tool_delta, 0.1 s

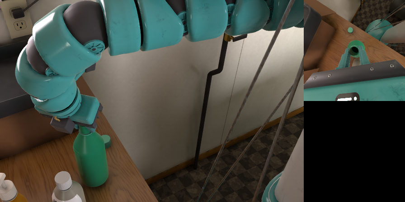R -144 509 478, 11 91 39, 96 1 -28, 26. Camera 713, 0 68 74, 100 0 0

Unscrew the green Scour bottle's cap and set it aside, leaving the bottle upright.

R496523496492500518475
